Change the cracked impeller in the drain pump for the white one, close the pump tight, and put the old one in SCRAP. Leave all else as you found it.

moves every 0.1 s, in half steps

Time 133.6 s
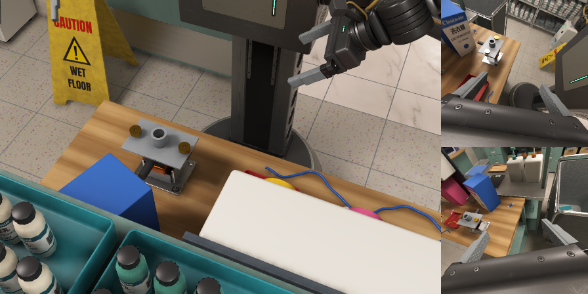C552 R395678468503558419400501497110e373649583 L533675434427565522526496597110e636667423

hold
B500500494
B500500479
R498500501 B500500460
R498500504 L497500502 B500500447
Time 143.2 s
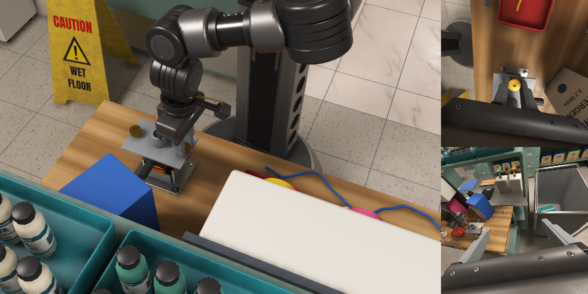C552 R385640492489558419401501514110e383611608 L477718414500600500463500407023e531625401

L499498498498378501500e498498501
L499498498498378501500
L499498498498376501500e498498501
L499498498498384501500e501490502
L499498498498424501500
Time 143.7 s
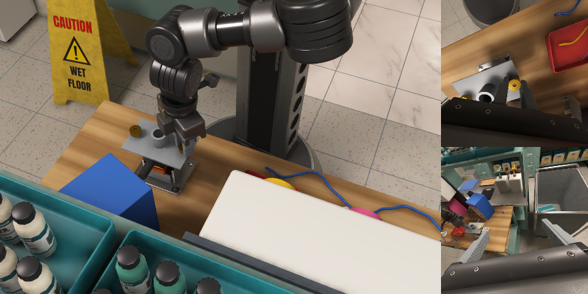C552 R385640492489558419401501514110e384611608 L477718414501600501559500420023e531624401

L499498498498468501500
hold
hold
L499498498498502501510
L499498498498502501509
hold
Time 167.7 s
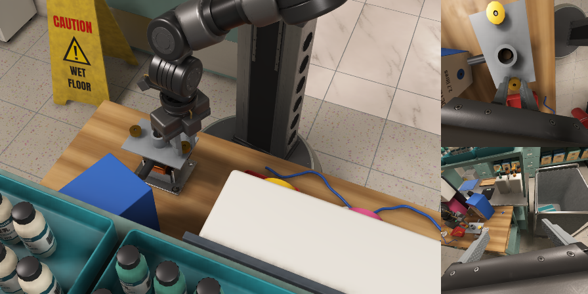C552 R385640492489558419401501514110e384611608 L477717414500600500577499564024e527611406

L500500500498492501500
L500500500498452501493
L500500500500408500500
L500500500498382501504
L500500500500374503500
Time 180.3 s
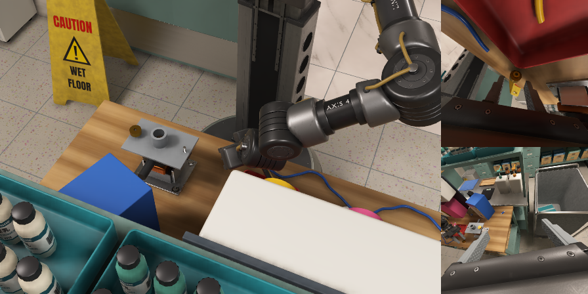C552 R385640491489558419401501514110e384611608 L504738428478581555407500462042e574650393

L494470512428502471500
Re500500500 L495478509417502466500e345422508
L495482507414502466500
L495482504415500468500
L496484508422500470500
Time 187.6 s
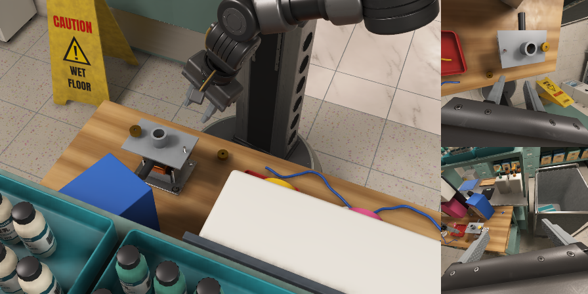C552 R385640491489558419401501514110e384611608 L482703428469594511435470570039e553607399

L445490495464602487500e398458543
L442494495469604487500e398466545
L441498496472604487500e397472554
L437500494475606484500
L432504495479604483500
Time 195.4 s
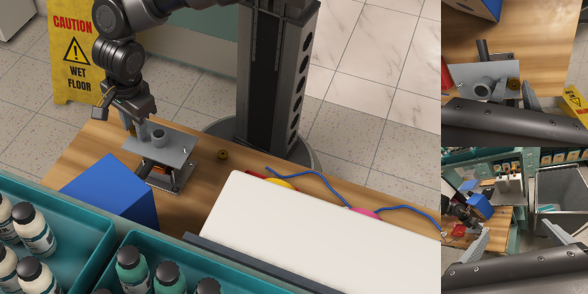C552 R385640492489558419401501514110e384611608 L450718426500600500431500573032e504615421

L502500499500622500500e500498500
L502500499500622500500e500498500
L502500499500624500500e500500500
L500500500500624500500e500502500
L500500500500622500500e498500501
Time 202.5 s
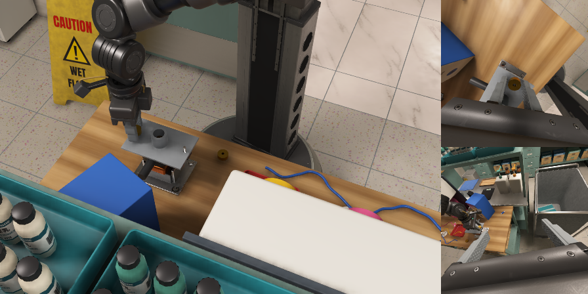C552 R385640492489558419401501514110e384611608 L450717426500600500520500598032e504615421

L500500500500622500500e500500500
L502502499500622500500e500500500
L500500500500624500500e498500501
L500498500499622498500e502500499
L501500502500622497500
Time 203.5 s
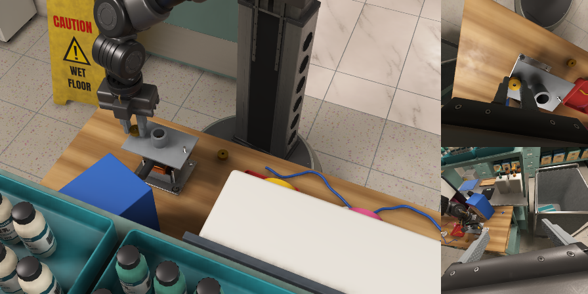C552 R385640492489558419401501514110e384611608 L451718426500600500597500477024e503612423

L500500500
hold
L500500500500474500493
L500500500500430500500
L500500500500394503504
L500500500500380503500
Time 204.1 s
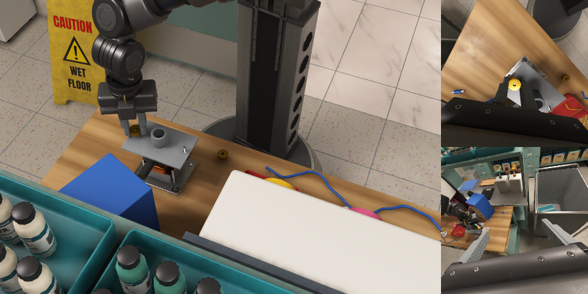C552 R385640491489558419401501514110e384611608 L451718426500600500599500517023e504615421

L500500500498376501500
L500500500498378501500
L500500500500378503500
L500500500500376503500
L500500500500378503500
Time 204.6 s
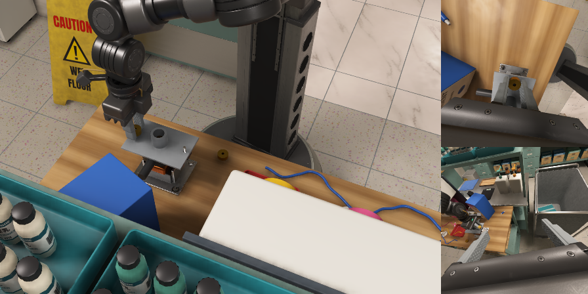C552 R384640492489558419401501514110e384611608 L451718426500600500533500595023e506623417

L500500500498380501500
L500500500498378501500e502512496
L500500500498378501500e500498500
L500500500498378501500e500496500
L500500500498376501500e500498500
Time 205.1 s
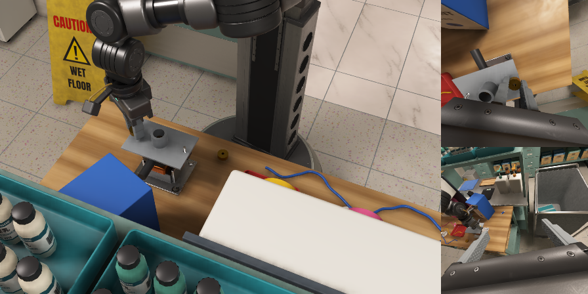C552 R385640492489558419401501514110e384611608 L451717426500600500435500576023e506626416

L500498500498376501500e502502499
L500498500498376501500e501494502
L500498500498376501500e500502500
L500498500498378501500e500498500
L500498500498378501500e500498500
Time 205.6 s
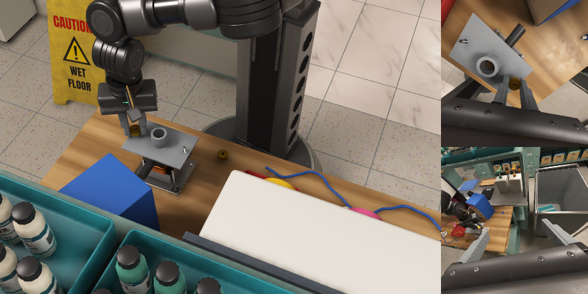C552 R385640492489558419401501514110e384611608 L451717426500600500402501480023e507626416

L500498500500378503500e502498499
L500498500500378503500e502498499
L500498500500376503500e502500499
L500498500498376501500e500500500
L500498500498376501500e500500500
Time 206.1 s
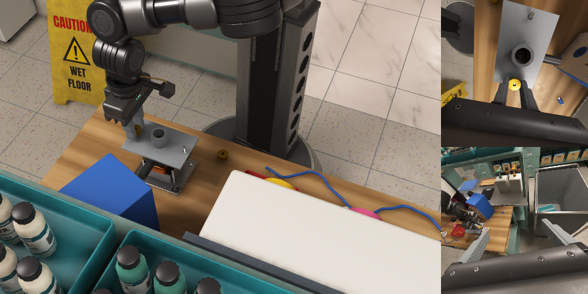C552 R385640492489558419401501514110e384611608 L451717426500600500469500405023e507626416

L500498500498376501500e500498500
L498498501498378501500
L500498500498402501500
L500498500498448501500
hold
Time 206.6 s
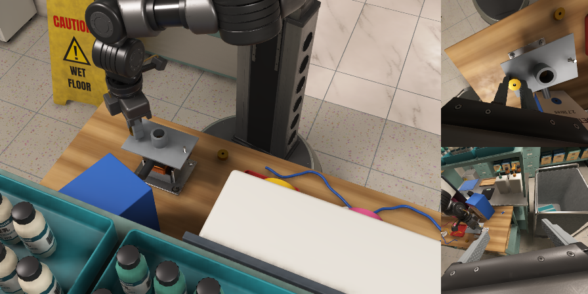C552 R385640491489558419401501514110e384611608 L451717426500600500552500415023e507628415

hold
hold
L500498500500500500510
L500498500500500500509
hold
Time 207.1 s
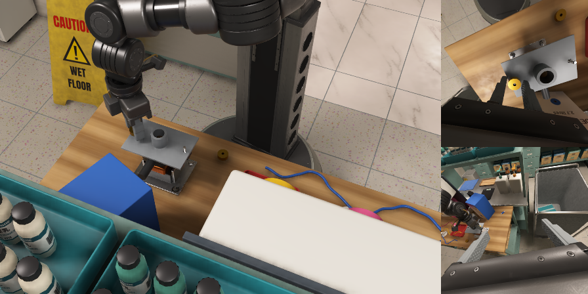C552 R385640492489558419401501514110e384611608 L451717426500600500553500415033e507628415

L500500500
L500500500500508500500
L500502500500546500500e498486504
L500500500500590500500
L500500500500616500500
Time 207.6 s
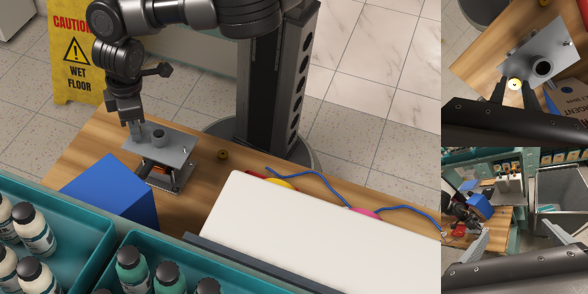C552 R385640492489558419401501514110e384611608 L450717426500600500516500401032e506626416

L501500502500622500500e496468511
L502500499500624500500
L502500499500622500500
L501500502502622499500e492468516
L500500500500622500500
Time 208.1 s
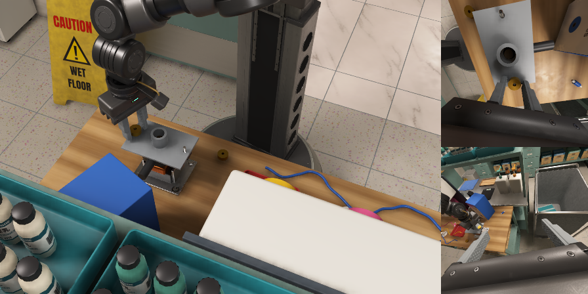C552 R385640491489558419401501514110e384611608 L451718426500600500421500438032e505619419

L500498500499620498500
L500498500500622500500e495486509
L500500500500622500500e498498501
L502502499502622499500e502500499
L502500499500622500500e498500501
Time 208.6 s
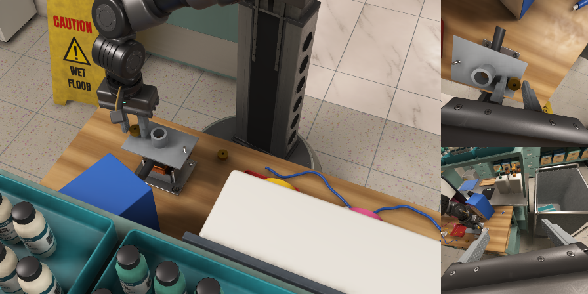C552 R385640492489558419401501514110e384611608 L451718426500600500407500537032e504615421

L500498500500624500500e500500500
L501500502500624500500
L501500502500622500500e498498501
L502500499500622500500e502500499
L500500500500622500500e500506497
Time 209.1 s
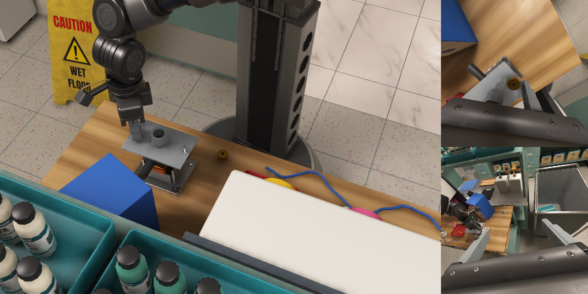C552 R385640492489558419401501514110e384611608 L451717426500600500488500599032e504614421

L502500499499624498500e498502501
L500500500499622498500e500500500
L500500500502624499500e500500500
L500500500502622499500e500500500
L502500499500622500500e502500499
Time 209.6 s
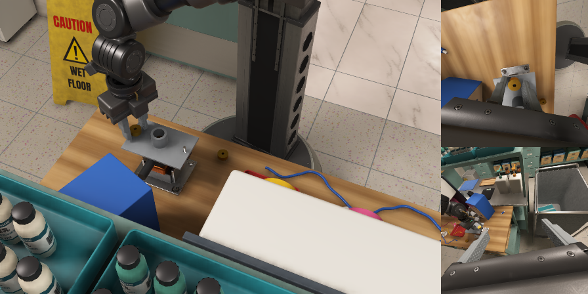C552 R385640492489558419401501514110e384611608 L450718426500600500580500560032e504615422

L502500499500624500500
L500500500500624500500
L498500501500614500486
L500498500500576500500
L501500502
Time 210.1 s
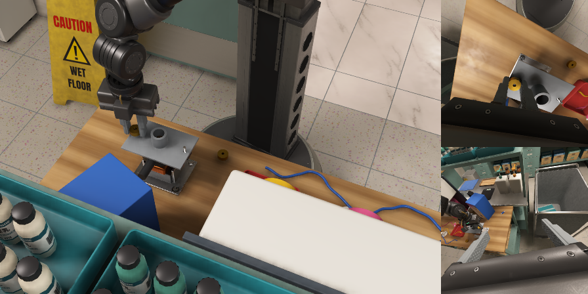C552 R385640492489558419401501514110e384611608 L451718426500600500598500478024e503611424

L500500500500506500500
L500500500500492500500
L500500500500454500493
L500498500500408500500
L500498500500382500504
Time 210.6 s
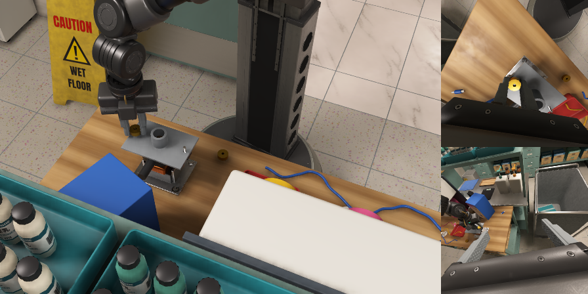C552 R385640492489558419401501514110e384611608 L451718426500600500598500517023e503612423

L500498500500378500500
L500498500498378501500
L500498500498378501500
L500498500500376503500
L500498500500376503500
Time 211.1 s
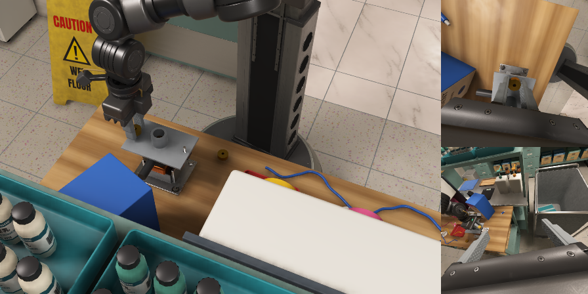C552 R384640492489558419401501514110e384611608 L451718426500600500533500594024e505620418

L500498500498378501500
L500498500498378501500
L500498500498378501500e503512495
L500498500498376501500e502502499
L500498500498378501500e500498500
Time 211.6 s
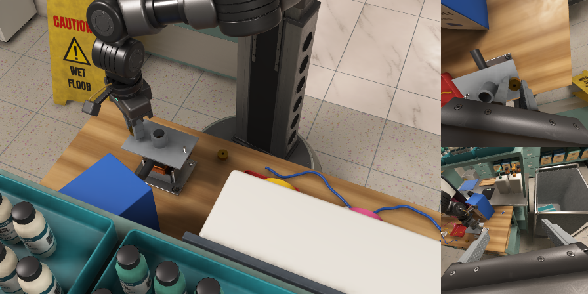C552 R385640492489558419401501514110e384611608 L451718426500600500434500575024e506625416

L500498500498376501500e502498499
L500498500498378501500e502500499
L500498500498376501500e498500501
L500498500498378501500e502500499
L500498500498376501500e500498500
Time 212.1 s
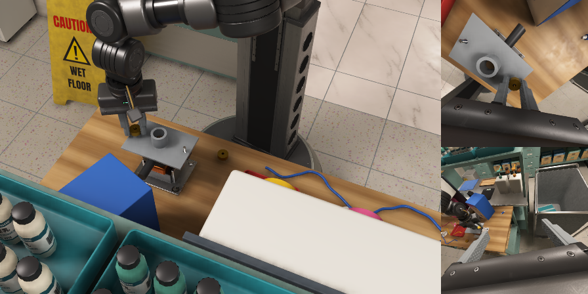C552 R385640492489558419401501514110e384611608 L451718426500600500402500480023e506626416

L500498500498378501500e498500501
L500498500498376501500e502500499
L500498500500378503500e502498499
L500498500500376503500e502498499
L500498500498376501500e498498501
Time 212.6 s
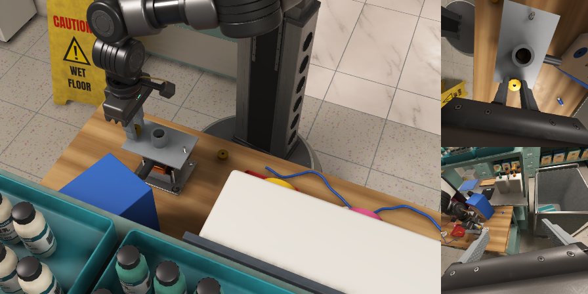C552 R385640492489558419401501514110e384611608 L451718426500600501469501405023e507626416

L500498500498378501500e500500500
L500498500498376501500e500500500
L500498500498384501500
L500498500498424501500
hold
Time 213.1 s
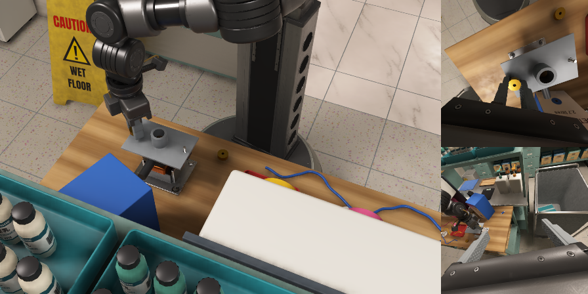C552 R385640491489558419401501514110e384611608 L451717426500600500552500415023e507627415

L500498500498494501500
hold
hold
L500498500500500500500
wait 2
L500498500500500500510
L500498500500500500509
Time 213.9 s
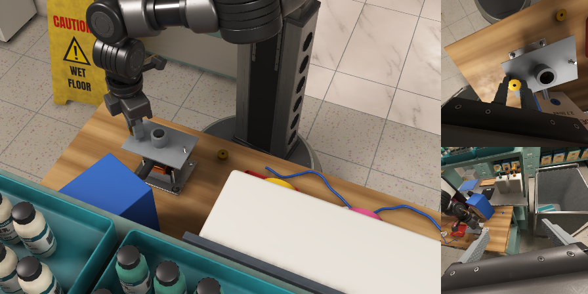C552 R385640492489558419401501514110e384611608 L451717426500600500553500415024e507628415

hold
hold
L500500500500526500500e498486504
L500500500500572500500
L500500500500608500500
